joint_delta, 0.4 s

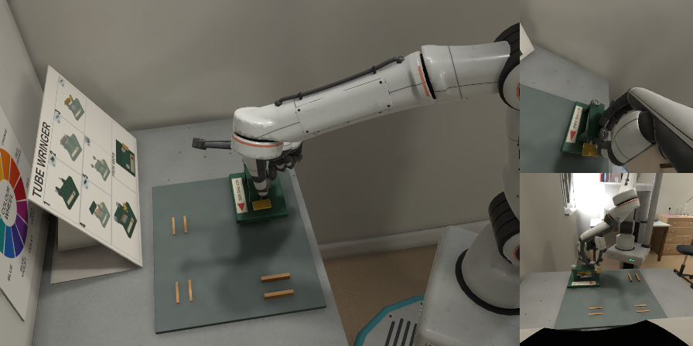R joints -18 11 106 -64 86 85, 576 29 113, -2 0 -100, 23 -97 0, 30, tips 21 41 176, 34 92 178, 9 92 178, -14 57 94, -30 55 85. Torso joints 396. Base. Camera 250 733 934, 30 -63 -72, -91 -41 -2

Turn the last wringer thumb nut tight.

R556361664593128270501t500500500i500500500m500500500r500500500l500500499 B500500500
